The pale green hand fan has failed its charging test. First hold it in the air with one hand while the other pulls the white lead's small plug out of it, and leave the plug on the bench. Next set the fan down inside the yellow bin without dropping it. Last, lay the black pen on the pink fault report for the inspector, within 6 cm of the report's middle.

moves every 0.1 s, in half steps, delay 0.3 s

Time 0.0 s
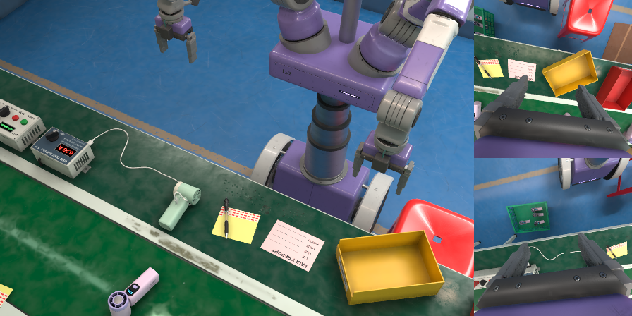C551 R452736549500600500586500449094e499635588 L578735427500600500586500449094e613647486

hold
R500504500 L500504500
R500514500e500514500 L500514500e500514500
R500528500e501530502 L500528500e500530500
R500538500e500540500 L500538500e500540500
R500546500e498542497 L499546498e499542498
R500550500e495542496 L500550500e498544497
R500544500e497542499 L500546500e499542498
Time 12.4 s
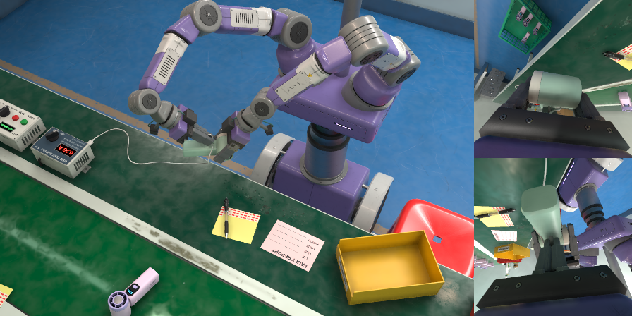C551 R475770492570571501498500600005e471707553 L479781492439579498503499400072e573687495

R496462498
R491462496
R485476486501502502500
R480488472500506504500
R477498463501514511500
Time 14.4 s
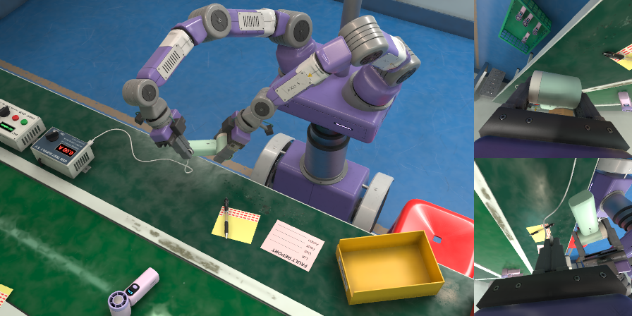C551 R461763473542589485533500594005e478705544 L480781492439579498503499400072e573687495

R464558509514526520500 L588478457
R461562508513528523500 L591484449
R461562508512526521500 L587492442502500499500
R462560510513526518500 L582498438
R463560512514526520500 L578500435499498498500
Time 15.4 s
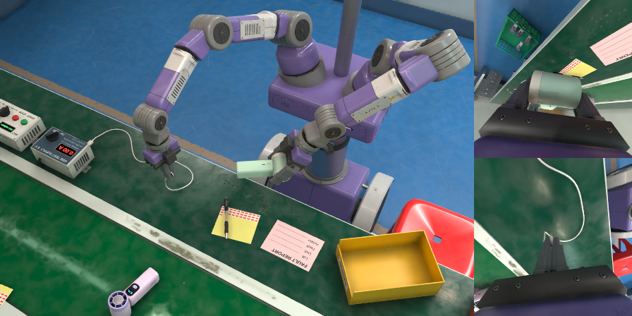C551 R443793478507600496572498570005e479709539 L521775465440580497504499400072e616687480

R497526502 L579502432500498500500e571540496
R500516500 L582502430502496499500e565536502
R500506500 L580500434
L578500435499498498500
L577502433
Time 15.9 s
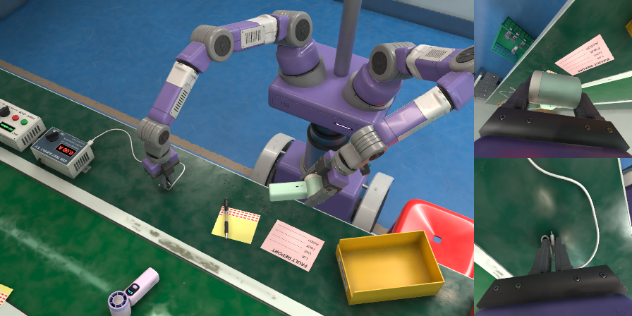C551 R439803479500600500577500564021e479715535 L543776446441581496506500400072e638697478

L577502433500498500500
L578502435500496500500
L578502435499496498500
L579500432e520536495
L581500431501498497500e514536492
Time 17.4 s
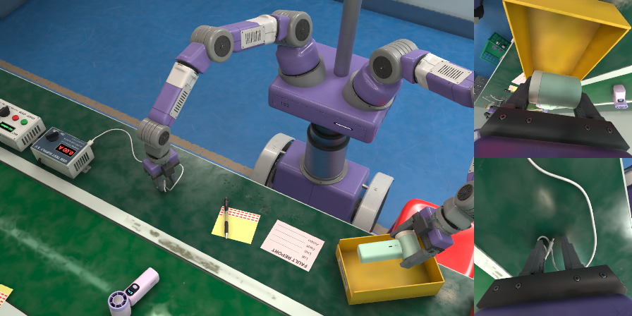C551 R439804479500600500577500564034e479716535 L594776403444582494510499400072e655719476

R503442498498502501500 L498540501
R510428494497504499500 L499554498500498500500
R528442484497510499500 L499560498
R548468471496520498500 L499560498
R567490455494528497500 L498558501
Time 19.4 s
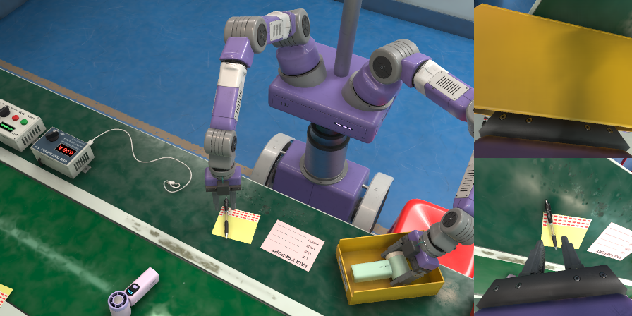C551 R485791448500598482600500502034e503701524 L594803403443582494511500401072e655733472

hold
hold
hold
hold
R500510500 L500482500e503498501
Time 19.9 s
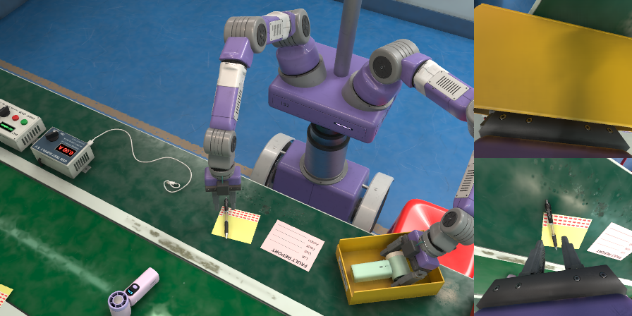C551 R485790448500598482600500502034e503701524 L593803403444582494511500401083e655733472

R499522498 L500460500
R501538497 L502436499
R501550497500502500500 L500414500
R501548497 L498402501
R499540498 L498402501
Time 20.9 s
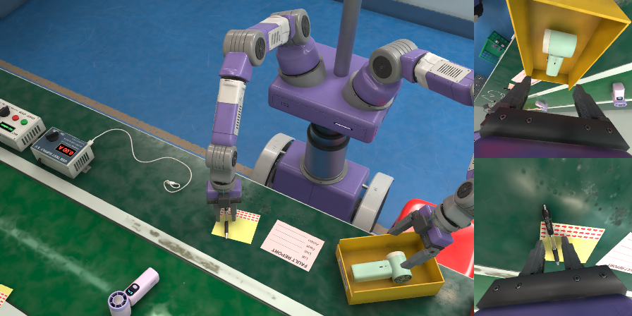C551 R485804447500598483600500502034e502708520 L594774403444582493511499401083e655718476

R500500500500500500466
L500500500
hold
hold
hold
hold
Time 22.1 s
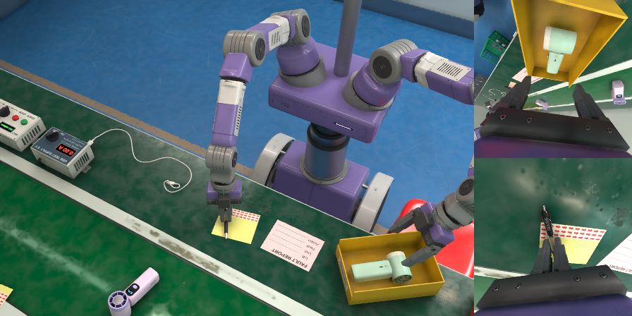C551 R485805447500598482600500502010e502709520 L593771403444582494511500401083e654716476

R567470469
R588488460
R599498456
R599498456
R597500457
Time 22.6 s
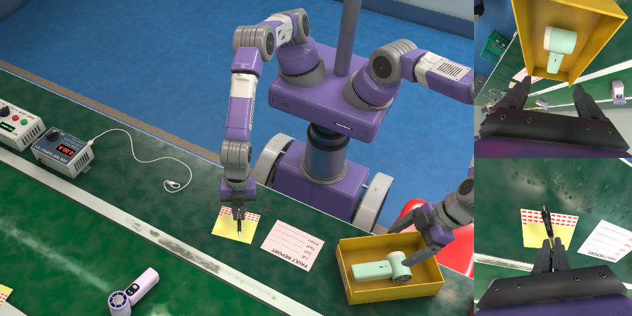C551 R497795441500598483600500502010e508704519 L593771403444582494511499401083e654716476

R594502456
R581514461
R564526471
R540536482
R520538491
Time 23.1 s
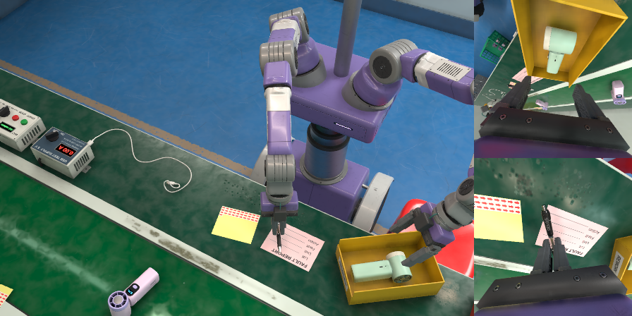C551 R522795430500599483600500501010e524711510 L593771403444582494511499401083e654716476

R505528497
R499516498499500498522
hold
hold
hold
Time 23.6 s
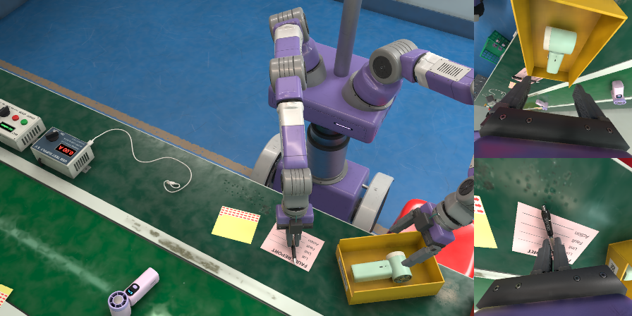C551 R532804425500598482600500502010e531721506 L594771403444582494511500401083e654716476

R500500500
hold
hold
hold
R500488500
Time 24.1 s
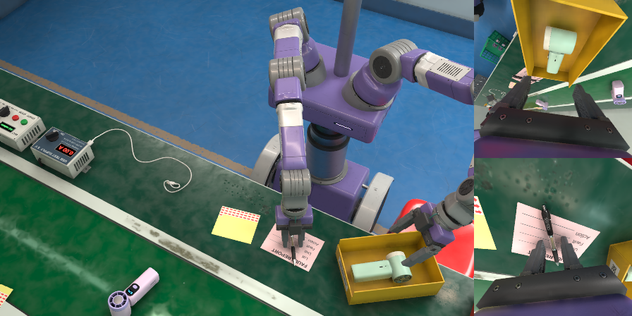C551 R532805425501598482600500502032e530722506 L593771403444582494511500401083e654716476

R501472502
R503448505
R505428509
R512412516
R516410523
R512428521
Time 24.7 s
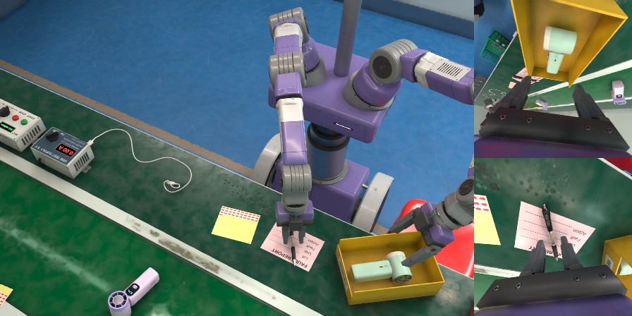C551 R532798426501598482600500502032e530717507 L593772403444582494511500401083e654716476

R508454514
R503478505
R501494502
hold
hold
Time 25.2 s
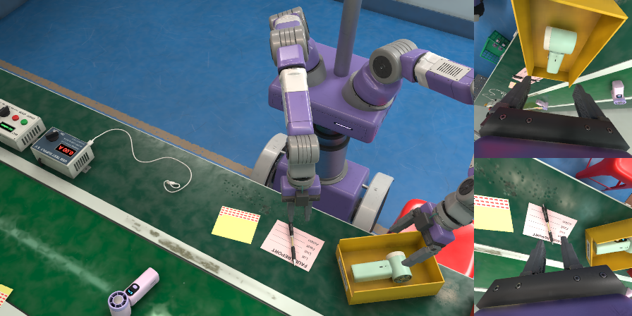C551 R535778431501598482600500501032e531703514 L594771403443582494511500401083e654716476

hold
hold
hold
hold
hold
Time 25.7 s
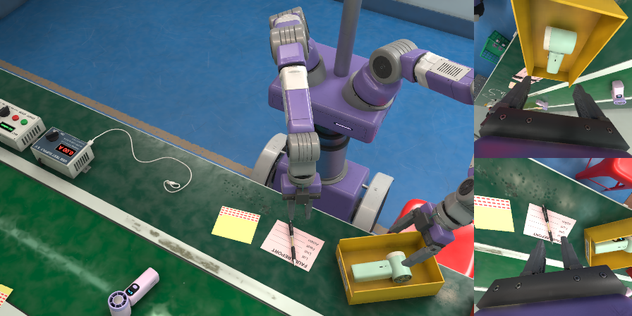C551 R535777431501598482600500502032e531702514 L593771403444582494511500401083e654716476

hold
hold
hold
hold
hold
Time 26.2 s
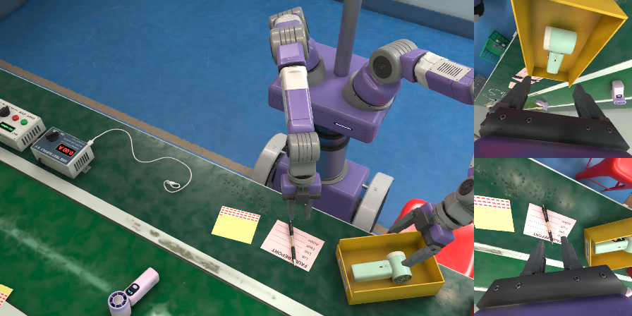C551 R535777431501598482600500502032e531702514 L593771403444582494511500401083e654716476

done
